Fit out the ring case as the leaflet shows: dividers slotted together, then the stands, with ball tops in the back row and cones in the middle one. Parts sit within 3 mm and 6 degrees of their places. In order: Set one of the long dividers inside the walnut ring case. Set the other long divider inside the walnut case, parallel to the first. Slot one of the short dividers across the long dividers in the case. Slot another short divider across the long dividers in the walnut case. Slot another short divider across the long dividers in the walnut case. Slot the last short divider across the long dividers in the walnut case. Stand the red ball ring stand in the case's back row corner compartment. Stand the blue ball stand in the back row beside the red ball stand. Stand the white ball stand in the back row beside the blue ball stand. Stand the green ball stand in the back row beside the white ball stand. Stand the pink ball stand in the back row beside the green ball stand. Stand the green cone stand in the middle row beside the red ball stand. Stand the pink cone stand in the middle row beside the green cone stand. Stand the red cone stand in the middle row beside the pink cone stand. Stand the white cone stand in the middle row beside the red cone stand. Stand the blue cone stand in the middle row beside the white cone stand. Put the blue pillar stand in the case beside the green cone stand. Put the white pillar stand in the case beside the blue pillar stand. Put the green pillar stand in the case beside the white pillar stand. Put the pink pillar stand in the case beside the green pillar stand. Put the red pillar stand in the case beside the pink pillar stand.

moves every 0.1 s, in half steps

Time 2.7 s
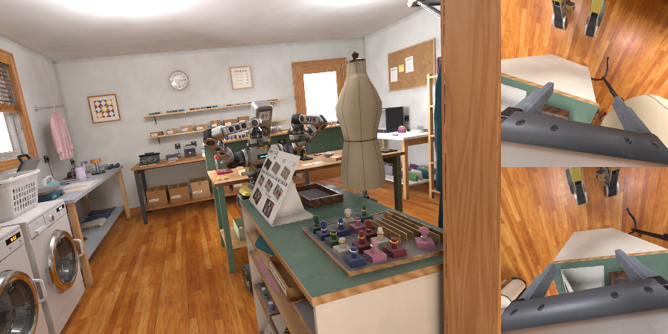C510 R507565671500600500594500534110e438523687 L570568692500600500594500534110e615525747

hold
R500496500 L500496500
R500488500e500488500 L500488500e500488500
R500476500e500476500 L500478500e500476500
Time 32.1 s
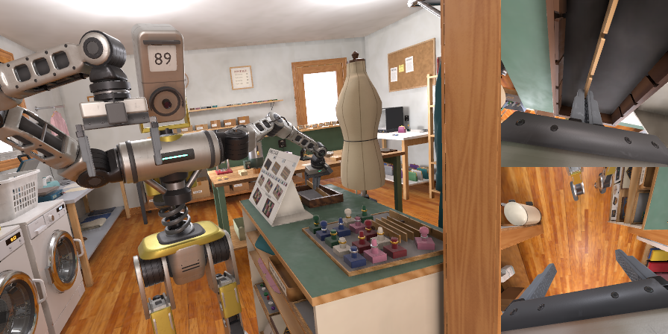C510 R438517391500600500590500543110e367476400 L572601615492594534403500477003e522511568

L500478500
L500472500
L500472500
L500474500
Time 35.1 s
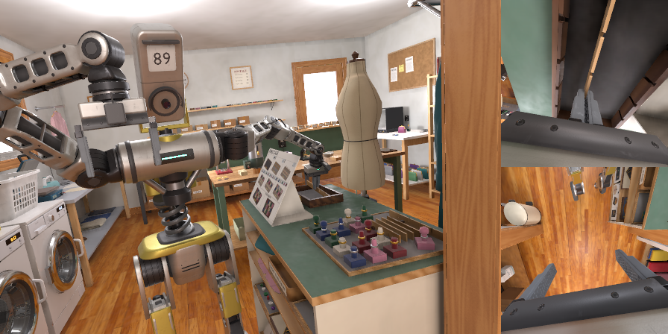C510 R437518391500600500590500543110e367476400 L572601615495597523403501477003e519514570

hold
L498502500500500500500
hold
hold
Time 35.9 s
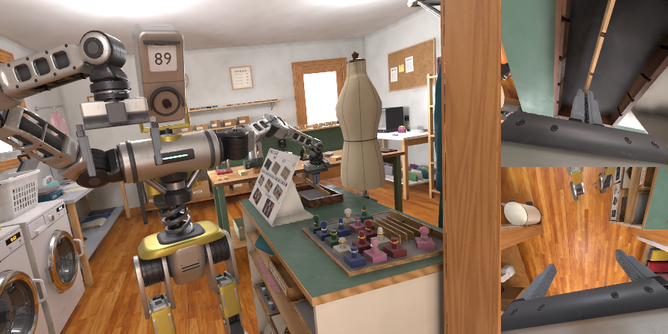C510 R438517391500600500590500543110e367476400 L572597615495597522403501477003e518512570

L500472500
L500478498
L500486500
hold
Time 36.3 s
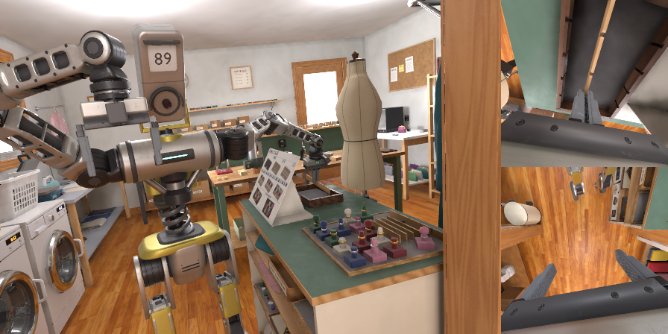C510 R438517391500600500590500543110e367476400 L572592615495597522403500477003e518509570

hold
hold
hold
L500504498498500500500
L503508496494500499500
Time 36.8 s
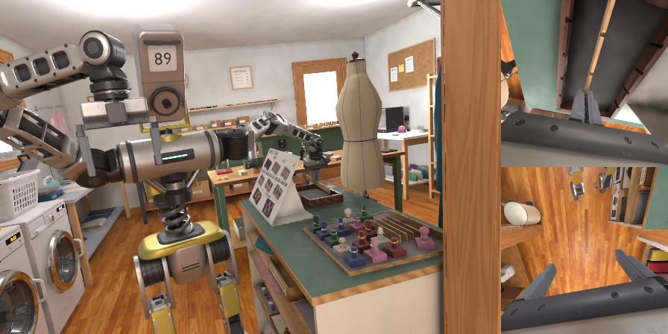C510 R438517391500600500590500543110e367476400 L572593614495598521403500477003e518509570

L503510496494500497500
L501512496494500497500
L500510498494502499500
L500508500
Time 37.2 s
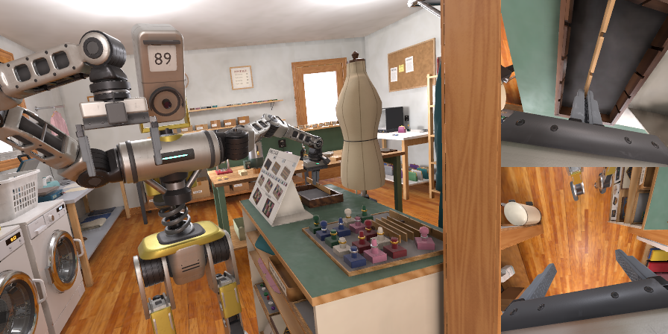C510 R438517391500600500590500543110e367476400 L572595614496599516403500477003e518512570

L500508498
L500508500
L502510500
L502510498
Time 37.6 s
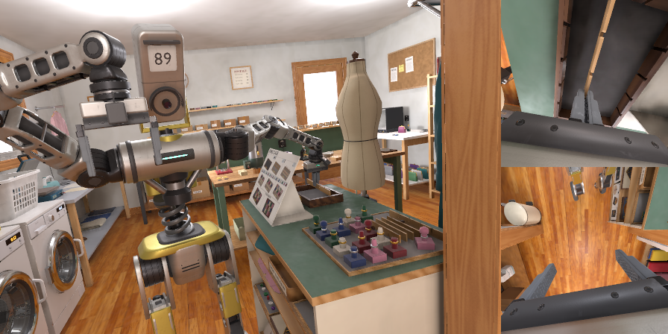C510 R438517391500600500590500543110e367476400 L572597614496599516403500478003e518513570

L501510496
L498510498
L500512500498498500500
L500512500496500499500
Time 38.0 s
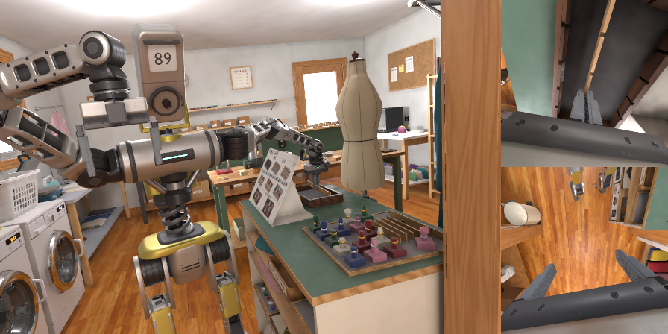C510 R438517391500600500590500543110e367476400 L572600613496599515403500477003e518515570

L500512500496500497500
L500510502494500497500
L500510502494500499500
L500512502
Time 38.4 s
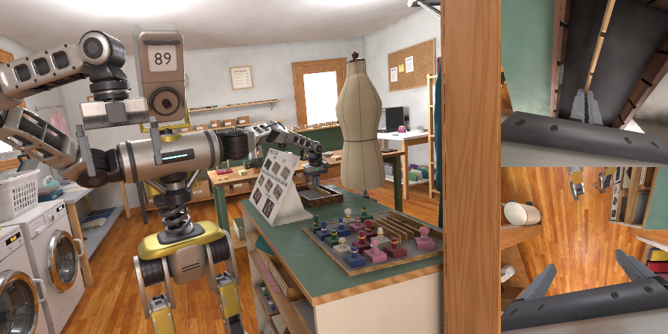C510 R438517391500600500590500543110e367476400 L572602613497599512403500477003e518518571

L500512502
L500510502
L500510502
L500510502
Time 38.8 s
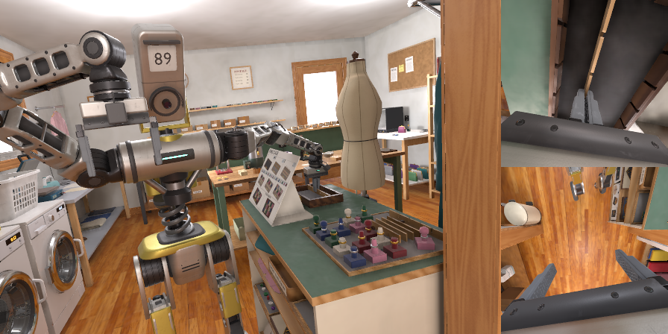C510 R438517391500600500590500543110e367476400 L572604613497599512403500477003e519520570

L500508502
hold
L500502502
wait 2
L500502502500500500510
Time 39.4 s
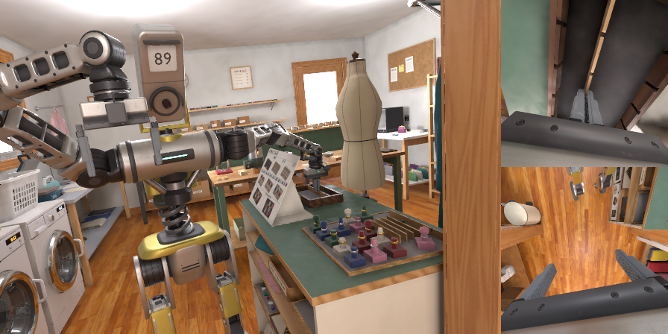C510 R438517391500600500590500543110e367476400 L572605613497599512403500477003e519521570

L500502502500500500508
hold
hold
L500492498
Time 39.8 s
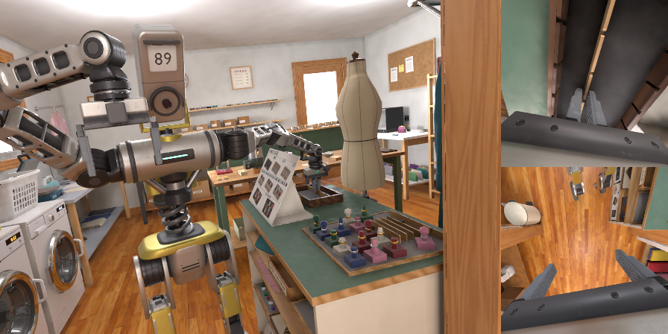C510 R438517391500600500590500543110e367476400 L572605614497599512403500477011e519521570

L500474498
L500450498
L503426494
L507420479
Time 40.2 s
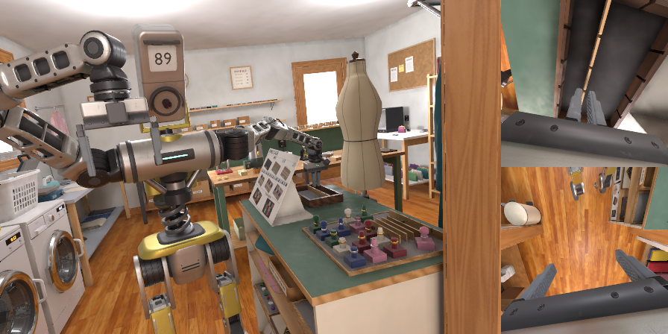C510 R438517391500600500590500543110e367476400 L573595613497599512403500477011e517513571

L523438447498500498500
L535464421
L541486409498500498500
L541496405496502497500
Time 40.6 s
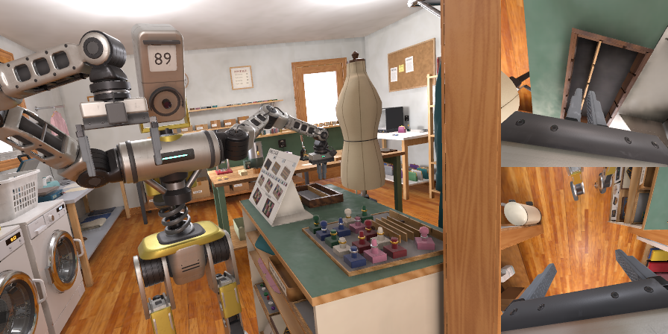C510 R438517391500600500590500543110e367476400 L579585598499599511403502477011e518502568

L541500405497502495500e517482484
L541500405e521490485
L541500405497500495500e525490482
L541500405497502495500e530492478
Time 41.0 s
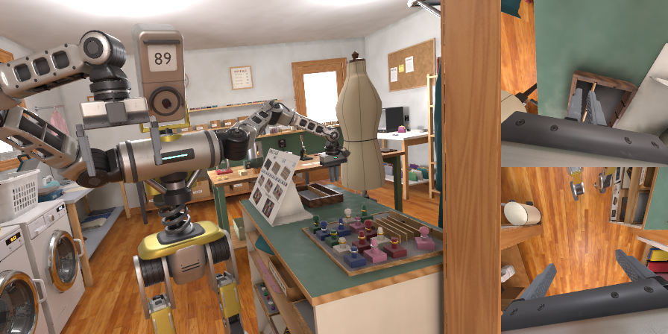C510 R438517391500600500590500543110e367476400 L588585576502600510402504478011e523498564

L541500405497502495500
L541500405
L541502405497500495500
L541502405497502495500
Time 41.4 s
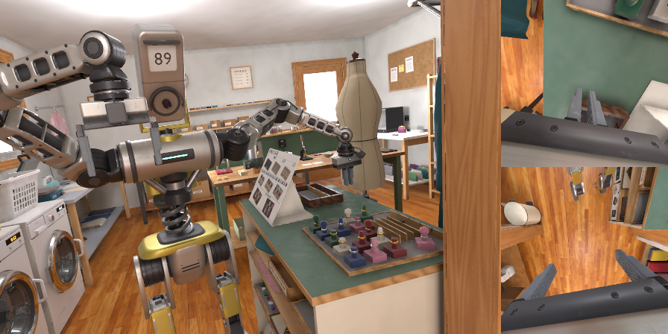C510 R438517391500600500590500543110e367476400 L597585555505600508403507479011e530498558

L541500405497502495500
L541500407
L541500407499500496500
L541500405497502495500e537532471
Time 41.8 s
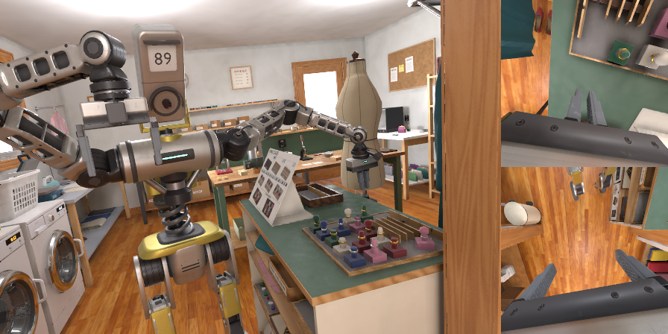C510 R438517391500600500590500543110e367476400 L606585534508599506403509480011e539501550

L541500405497502495500e537538470
L541500405497502495500e538542464
L539500407499502496500
L541500405499502496500
